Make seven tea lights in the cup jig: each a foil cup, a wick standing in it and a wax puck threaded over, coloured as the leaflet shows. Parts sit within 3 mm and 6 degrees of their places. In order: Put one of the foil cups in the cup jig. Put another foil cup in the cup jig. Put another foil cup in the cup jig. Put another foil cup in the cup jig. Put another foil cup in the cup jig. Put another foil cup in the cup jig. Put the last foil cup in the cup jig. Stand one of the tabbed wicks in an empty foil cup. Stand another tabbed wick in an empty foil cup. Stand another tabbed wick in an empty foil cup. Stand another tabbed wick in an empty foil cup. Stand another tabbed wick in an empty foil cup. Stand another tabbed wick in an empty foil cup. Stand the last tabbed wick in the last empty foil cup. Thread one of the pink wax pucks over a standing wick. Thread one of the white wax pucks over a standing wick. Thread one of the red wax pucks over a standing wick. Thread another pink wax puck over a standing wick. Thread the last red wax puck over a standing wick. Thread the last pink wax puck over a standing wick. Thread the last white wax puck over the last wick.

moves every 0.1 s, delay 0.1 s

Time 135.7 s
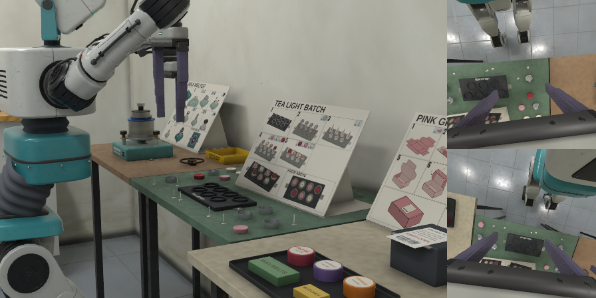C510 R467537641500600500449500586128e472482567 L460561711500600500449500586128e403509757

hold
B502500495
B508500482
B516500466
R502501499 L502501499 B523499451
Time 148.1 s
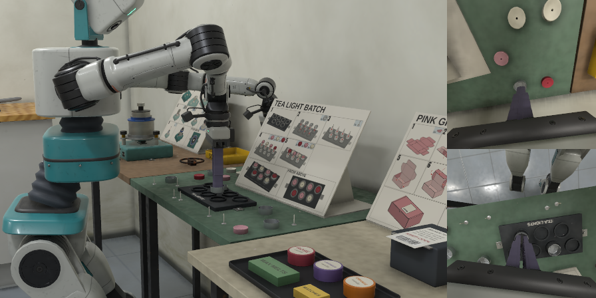C510 R497602653500600500483500598006e493505584 L554605756527595513457500590000e461533756

hold
hold
L501502500
R500501500 L501504500
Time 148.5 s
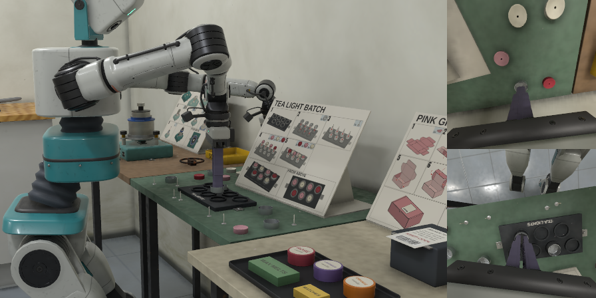C510 R497602653500600500483500598006e493505584 L554606756528595513457500590000e461534756

R501508500 L501507499500501500500
R502514500e502504505 L500509500
R501514500 L500509500
R500510500 L500508500
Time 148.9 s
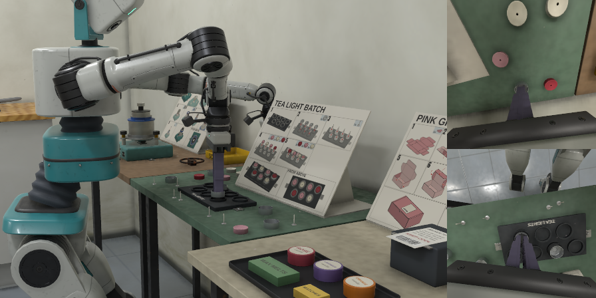C510 R497606653500600500483500598006e493506585 L554609755528595513458500591000e461535755

R500506500 L500505499
hold
hold
R500499500500500500495 L500500500500500500509
hold
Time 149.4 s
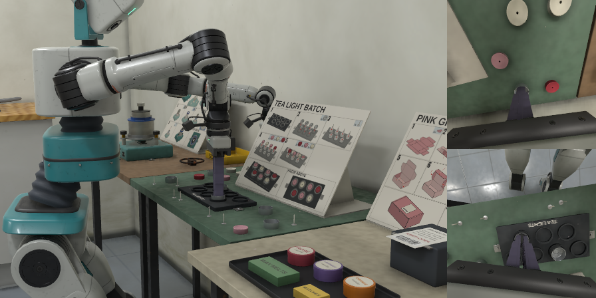C510 R497608653500600500483500599006e494507586 L554611755528595513458500591000e462536755

R500500500
hold
hold
hold
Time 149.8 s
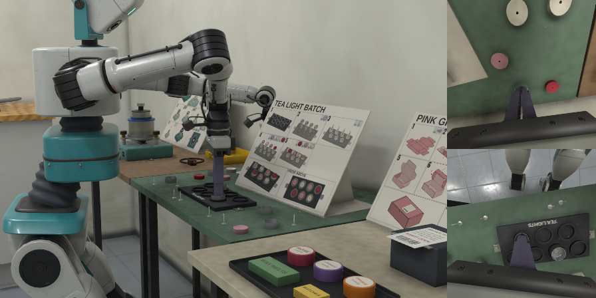C510 R497608653500600500483500599000e494507586 L554611755528595513458500591005e462536755

R500498500 L499498500
R500487500 L494487500
R501475498 L486477500
R506474489 L469481498
R513480477 L454491495
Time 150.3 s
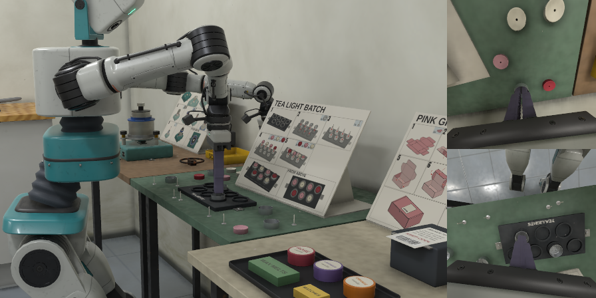C510 R498602653500600500483500599000e493504584 L551606755528595513458500591005e459533759

R520489466 L449497489
R524497460 L450499481
R526500457e490502468 L454500472e480494518
R526501456e489503471 L458500466
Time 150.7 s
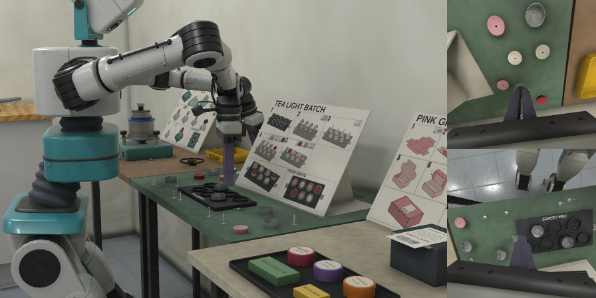C510 R506597640500600501483499598000e489504571 L531603750529595513458500591006e444531773

R526500457e488504471 L463499461
R526500457 L467499456
R526500457 L470499454
R526502457 L471500453
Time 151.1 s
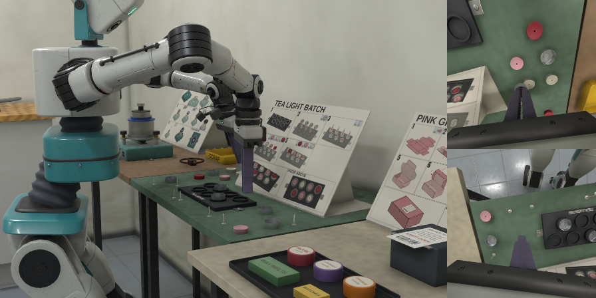C510 R518597621500600501483499598000e484505557 L515602733529595513458500591006e441529775

R525508459 L471500453
R522515463 L471500454
R514521476e499510495 L472499454
R507524489e503506502 L473499455
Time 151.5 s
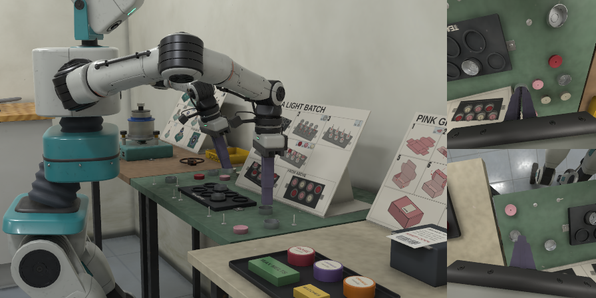C510 R529600603499600501483499598000e481510550 L502602712528595513458500591006e449530770

R503516497e502503502 L476501462
Re501501501 L482502471
L490501484
hold
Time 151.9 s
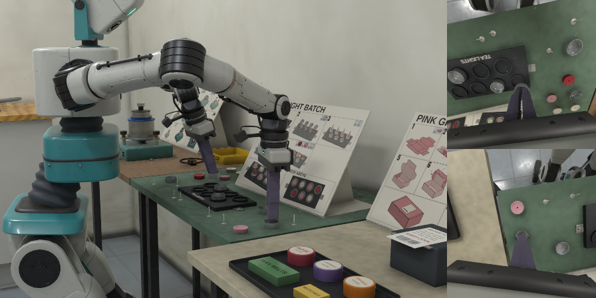C510 R531607600500600500483500599000e482512550 L493602695528595513458500591006e458532760

hold
hold
L500500500
hold
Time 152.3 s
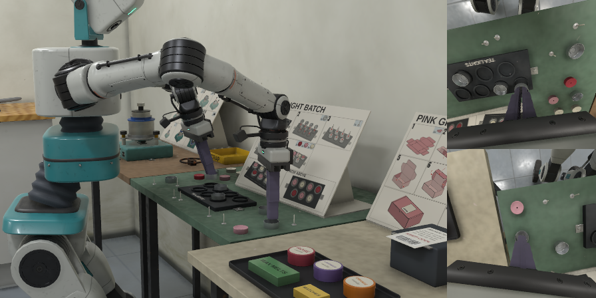C510 R531607600500600500483500599000e482512550 L492602694528595513458500591006e459532759

R499502500
R499504500 L500501500
R499506500 L500508500
R500506500 L500514500
R500507500 L500514500
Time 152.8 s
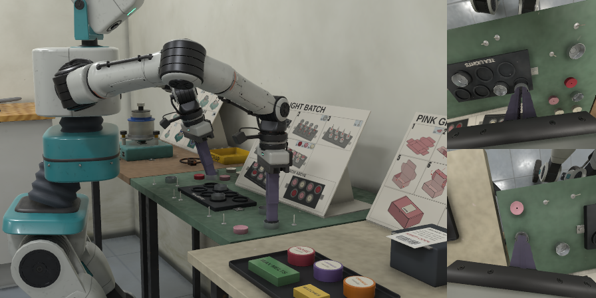C510 R530608600500600500483500599000e482513550 L492603694528595513458500591006e459533759

R500507500 L500510500
L500505500
L500502500
hold
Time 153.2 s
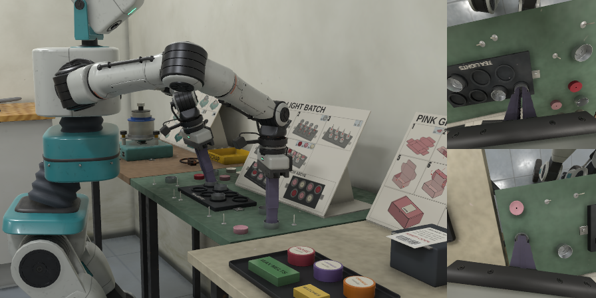C510 R530611600500600500483500599000e482514550 L492608694528595513458500591006e459535759

R500500500500500500509 L500500500500500500495
hold
hold
hold
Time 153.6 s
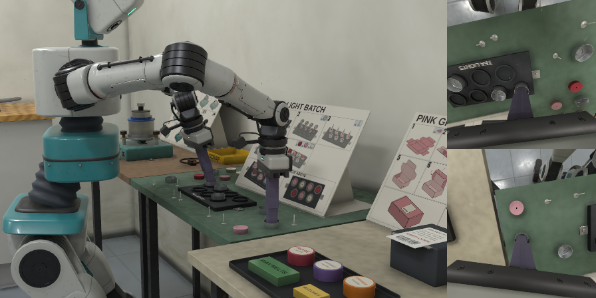C510 R530611600500600500483500599000e482514550 L492608694528595513458500591000e459535759

hold
hold
R500498501 L500498500
R498488506 L500486500
R496479513 L500473502
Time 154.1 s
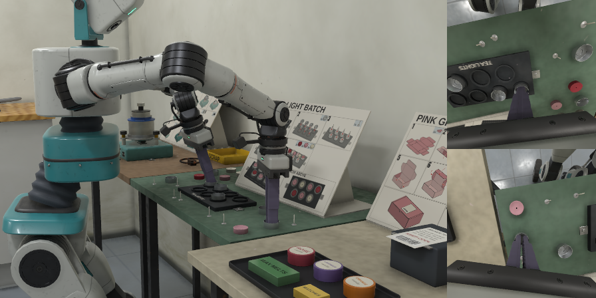C510 R530611601500600500483500599006e482514550 L492607694528595513458500591000e459535759

R491481528 L500472513499500502500
R487488541 L501479527498500504500
R485494549 L501489540498500505500
R484497550e515493532 L501496548497500507500
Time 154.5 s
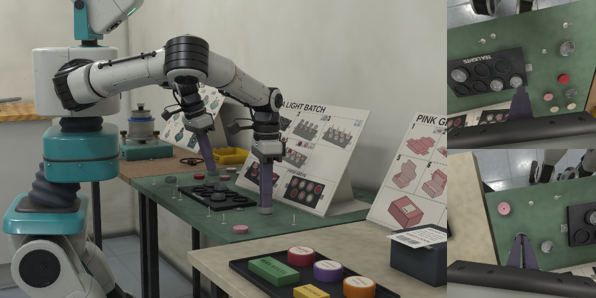C510 R526603612500600500483500599006e484510555 L492597700525596512458500591000e454529765

R484498550e514493534 L501499550497500508500
R485498549e513495536 L501500551497500507500
R484498549 L501500551497500507500
R485498548 L501502551498499507500
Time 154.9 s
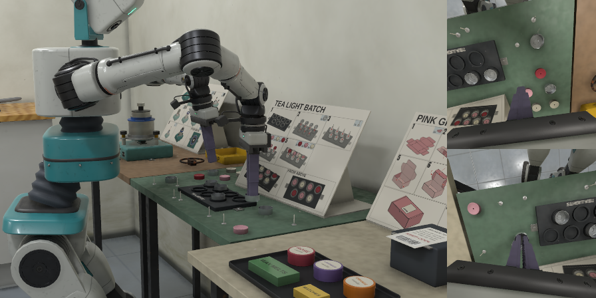C510 R519602634500600500483500599006e490507570 L492596722515599506458500591000e438528778

R487500540 L501509548498499507500
R490501530 L501516542497500507500
R495500517 L500523528498500506500
L500526513499500504500
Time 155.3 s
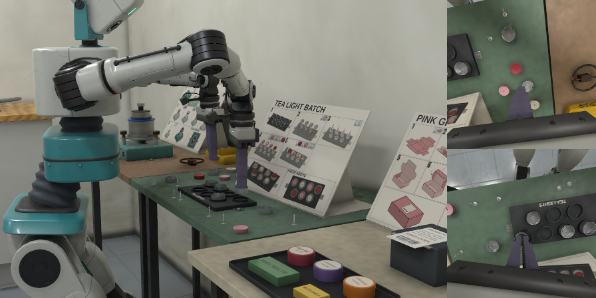C510 R513602651500600500483500599006e493508584 L492599742504600501457501590000e427529783

L500518504500500502500
hold
hold
hold
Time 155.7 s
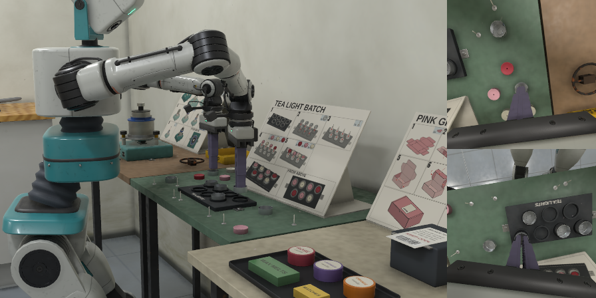C510 R513602653500600500483500599006e494508585 L492607746500600500457500590000e427532783

L500501500
R500502500 L500503500
R501508500 L500506500
R501514500 L500507499
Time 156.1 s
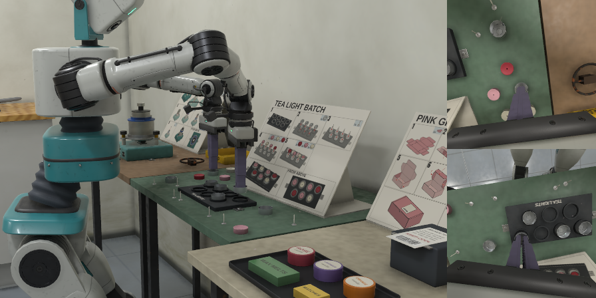C510 R512602653500600500483500599006e494508585 L491607746500600500457500590000e427532783

R501514500 L500507499
R500510500 L501506500e501497500
R500505500 L500504501e501496500
L500501500
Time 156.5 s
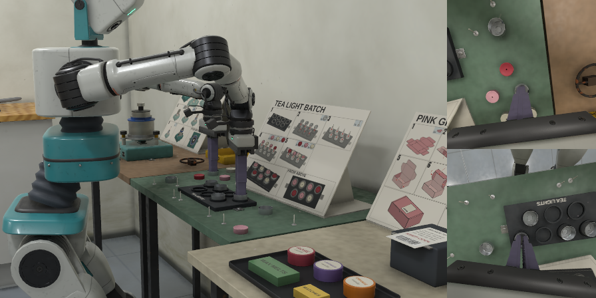C510 R513607653500600500483500599006e494511586 L491611746500600500457500590000e427532783

hold
R500500500500500500495 L500500500500500500510
hold
L500500500
hold
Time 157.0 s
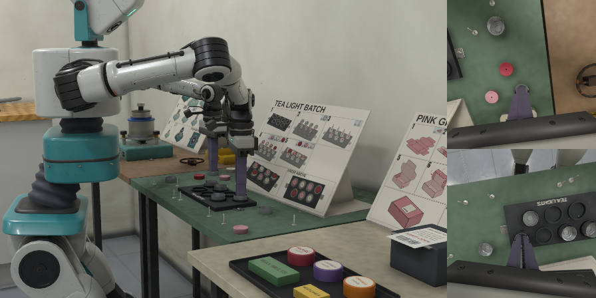C510 R513608653500600500483500599000e494511586 L491611746500600500457500590000e427532783

R500498500e500496503 L500498499
R500488500 L500486496
R502477499 L500475490
R506475490 L499477474
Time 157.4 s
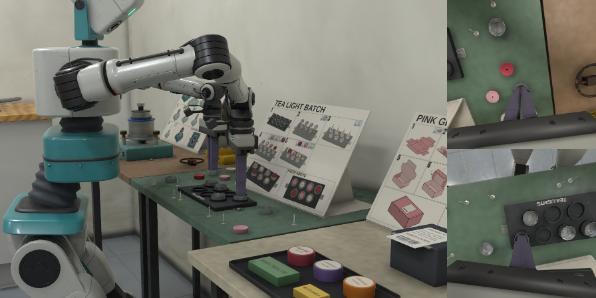C510 R513606653500600500483500598000e494509586 L492608745500600500457500590007e427531783

R513479480 L498485457
R521488470 L498493448
R526497464 L498498447
R526509463 L498501447
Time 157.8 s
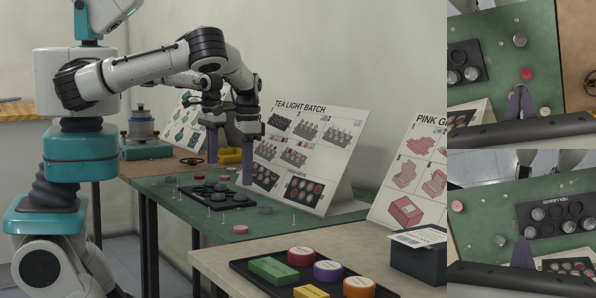C510 R519597645500600500483500598000e492506578 L491601729500600501457500590007e436529779

R522517467e498509485 L498501447
R514522478 L498500447
R507523491 L497500447
R502515497 L497500447
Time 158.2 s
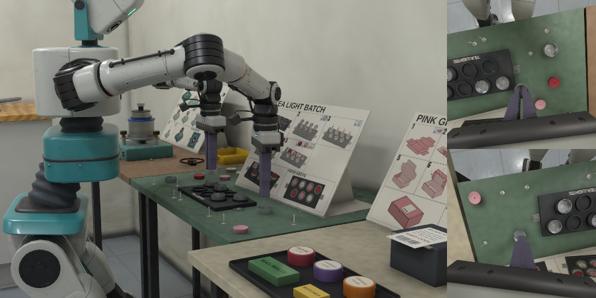C510 R528603631499600500483499599000e491510571 L491601705500600501457499590007e451530768

L498500447
R500500500 L499500447
L498500448
L498501456
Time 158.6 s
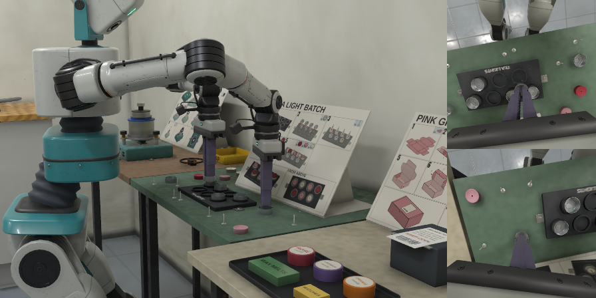C510 R529607631500600500483500598000e492512571 L490601682500600501457499590007e464532752

L499502467
L499502482
hold
L500500500
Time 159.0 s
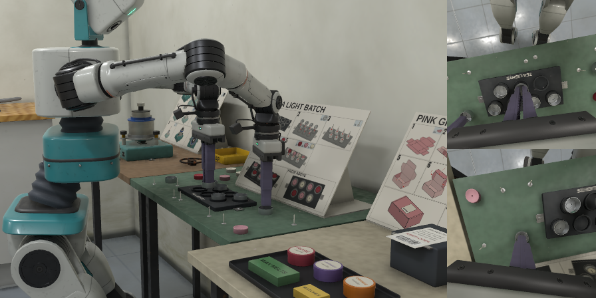C510 R529607631500600500483500599000e492512571 L490602667500600501457499590007e470533739

hold
hold
R500502500
R500503500 L500501500
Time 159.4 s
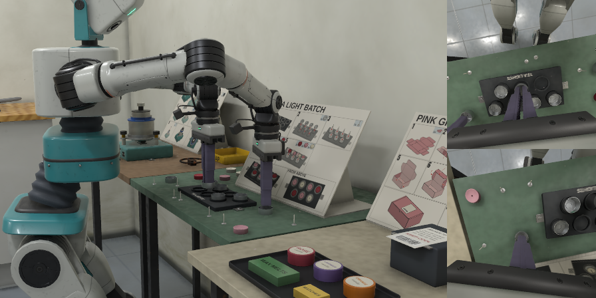C510 R529607631500600500483500599000e492512571 L490602667500600500457500590007e470533739

R500505500 L500507500
R500507500 L500514500
R500508500 L500514500
R500507500 L500510500
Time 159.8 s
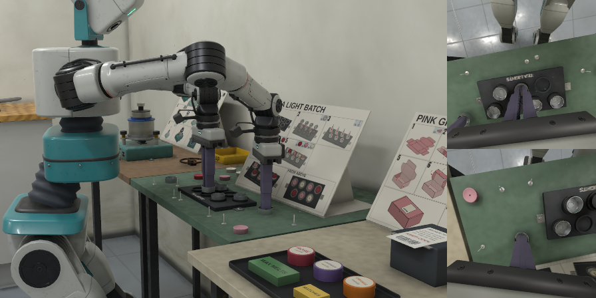C510 R529609631500600500483500599000e492514571 L490606667500600500457500590007e470534739

L500505500
L500502500
hold
R500500500500500500509 L500500500500500500495
hold
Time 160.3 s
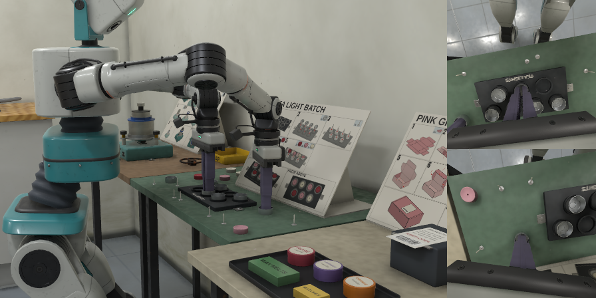C510 R529611631500600500483500599000e492514571 L490608667500600500457500590007e470536739

hold
hold
hold
hold
R500498501 L500498500
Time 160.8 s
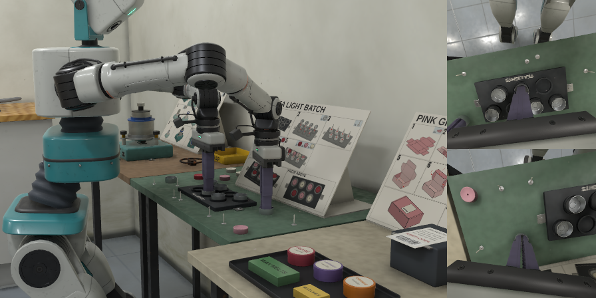C510 R529611631500600500483500599005e492514571 L490608667500600500457500590000e470536739

R498487503 L500487500
R495476508 L499476502
R487476522 L493474512
R478484536 L487480523
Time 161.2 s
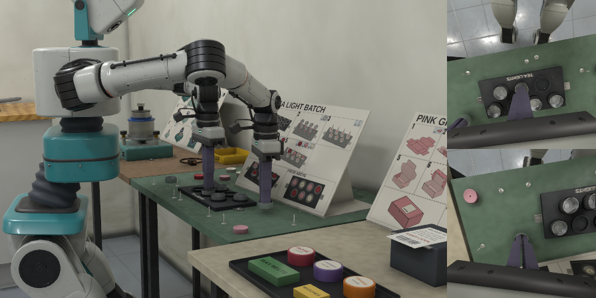C510 R528605632500600500483500599005e492512571 L490602667500600500457500590000e470533740

R473493543e505490529 L482489535e484491535
R472498544e505492533 L477497541e479495541
R473500544 L475500543e473498544
R473501544 L475500544500500501500
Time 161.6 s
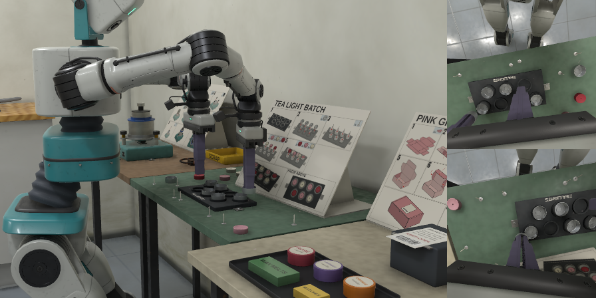C510 R517601649500600500483500599005e493508583 L482597681501600500457500590000e463529754

R477502537 L476500544
R483502528 L476501544
R491501515 L476501544
L476501544
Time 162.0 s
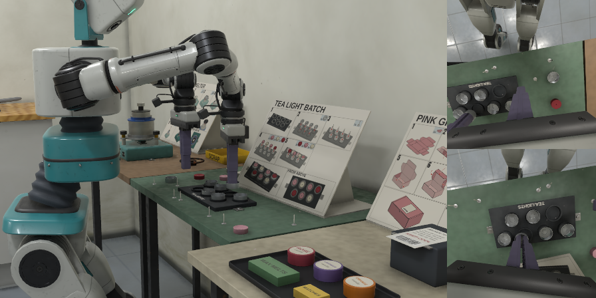C510 R506602665500600500483500599005e494508596 L471597700501600499457501590000e447529772

R500500500 L477507541
L479515537
L486522525
L493524512
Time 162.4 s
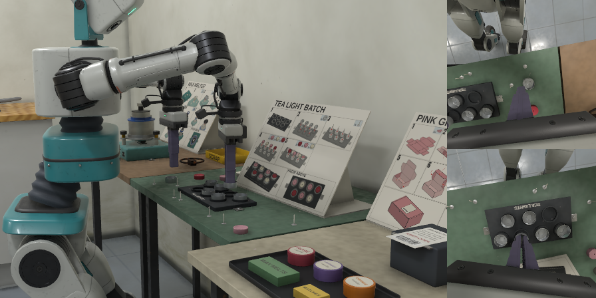C510 R505602666500600500483500599005e494508597 L460600718500600499457501590000e424530784

L498516503
hold
L500500500
hold
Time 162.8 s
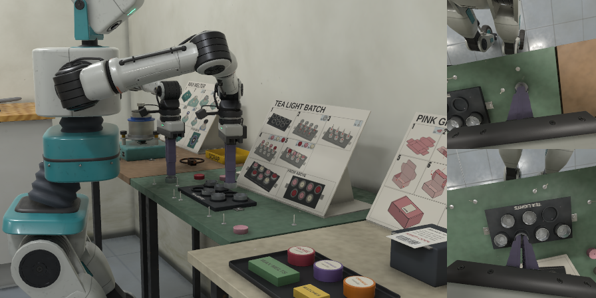C510 R505602666500600500483500599005e494508597 L458607721500600500457500590000e421533785

L500500500
L500502500
R500501500 L500504500
R500507500 L500505500
R499514499 L500506500
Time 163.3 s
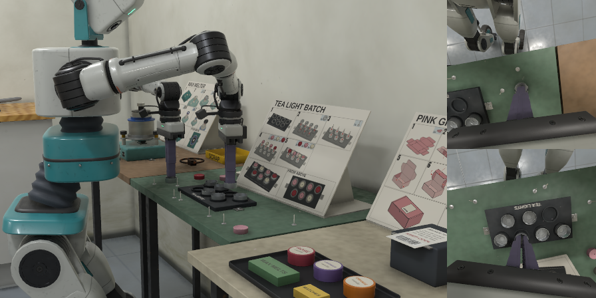C510 R506602666500600500483500599005e494508597 L458608721500600500457500590000e421533785

R499514499 L500507500
R500511500 L500507500
L500504500
R500502500
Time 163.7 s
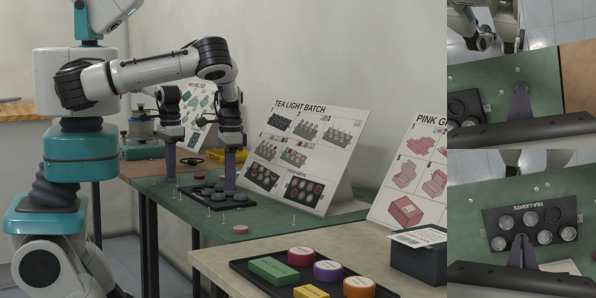C510 R505608666500600500483500599005e495511598 L458611721500600500457500590000e421534785

L500500500
R499500500500500500495 L500500500500500500509
hold
R500500500
hold
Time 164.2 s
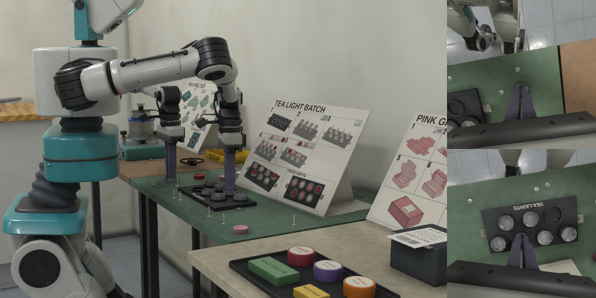C510 R505608666500600500483500599006e495511598 L458611721500600500457500590006e421534785

hold
hold
R500493500 L501494499
R500480500 L502483497e504490500
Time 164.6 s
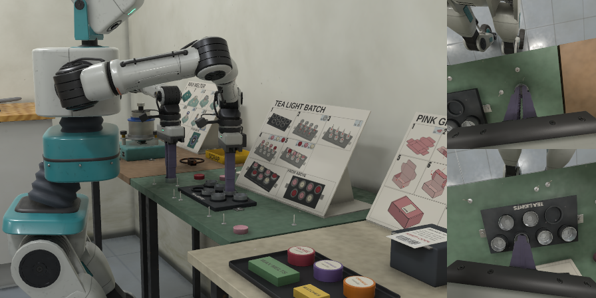C510 R505608666500600500483500599000e495511598 L458610721500600500457500590006e421534785

R498473493500500500517 L506478489
R494477480e495480479 L514480476
R490485467 L520486465
R488494457 L523494461
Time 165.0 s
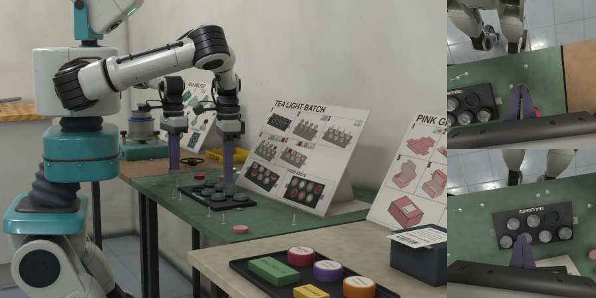C510 R504597660500600500483500599010e493505592 L463602714500600500457500590006e428531783

R486499452 L524499460
R485500452 L524500459
R485502452 L523500459
R486506452e483500459 L523500459
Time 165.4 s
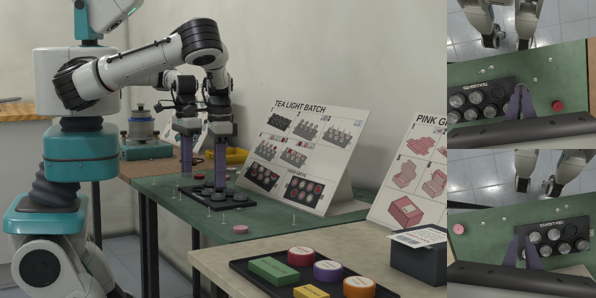C510 R498597640500600501483499599017e489502572 L474601696499600500457499590006e449532769

R488512461 L521501464
R492519476 L517502472
R496518489 L511502483
R499509497 L505501493
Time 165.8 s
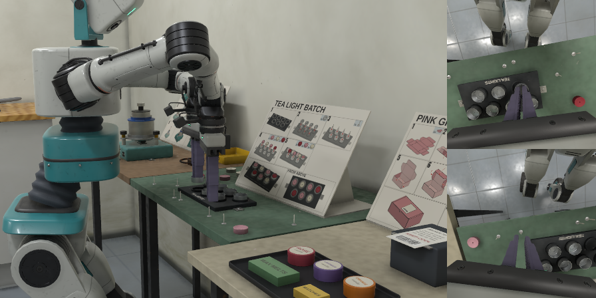C510 R494603625500600501483499599017e484504557 L482602682499600500457499590006e462533755

hold
hold
hold
hold
L500507500
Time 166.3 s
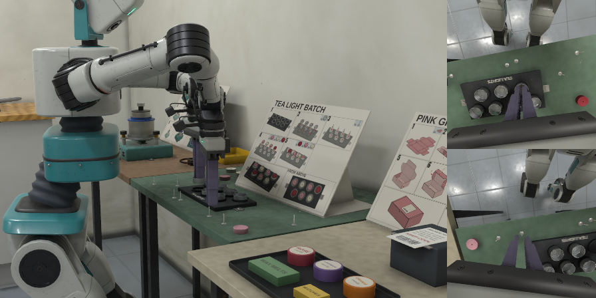C510 R494604625500600500483500599017e484505557 L483602681500600500457500590006e463533753

R500501500 L500514500
R500507500 L500515500
R500513499 L500511500
R500510500
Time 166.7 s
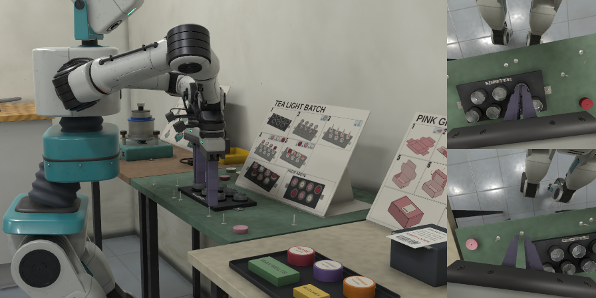C510 R494605625500600500483500599017e485505558 L483606681500600500457500590006e463535753

hold
L500500500
R500499500500500499483 L500500500500500500495
hold
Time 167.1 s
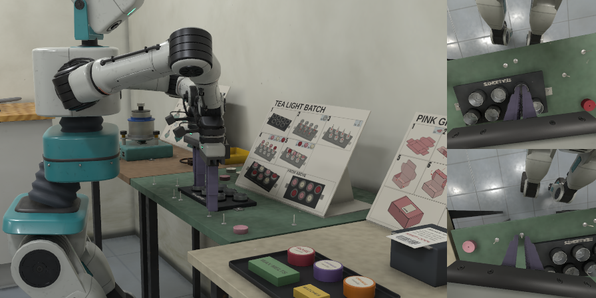C510 R494608625500600500483500599017e485507558 L483608681500600500457500590006e462536753

hold
hold
hold
hold
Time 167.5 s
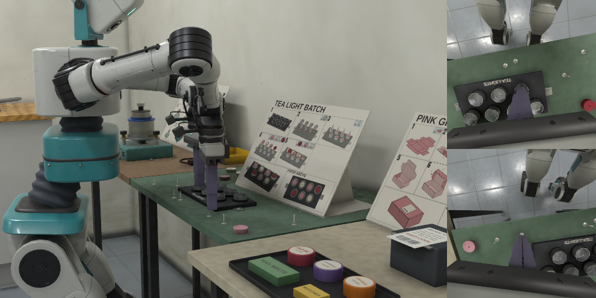C510 R494608625500600500483500599000e485507558 L483608681500600500457500590000e462536753

R500498500 L500498500
R501488503 L501486500
R502477508 L499475502500500500517
R504477523e505486520 L492475513
